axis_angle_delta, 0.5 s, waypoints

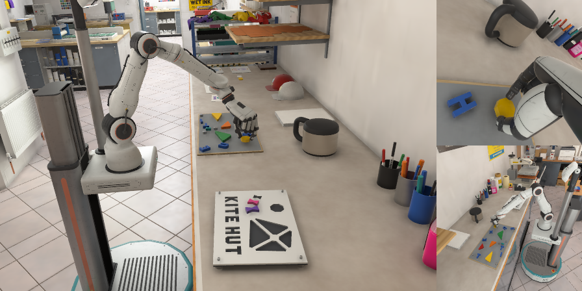R 630 186 51, 1 0 -100, 82 -57 1, 25, tips 21 34 176, 22 97 178, 9 64 89, -14 60 80, -31 59 72. Base. Camera 379 -1397 764, 6 90 -43, 100 -9 -4

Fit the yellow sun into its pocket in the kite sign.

position: 0.5 -14.0 2.6; rotation: 0.04 0.03 1.00 7.2; gripper: 0.9; thumb: 0.1 0.9 -0.2; index: 0.1 -0.8 -0.2; middle: 0.0 0.1 -0.1; ring: -0.1 0.1 -0.1; little: 0.1 -0.1 0.1
base: 0.0 0.0 0.0
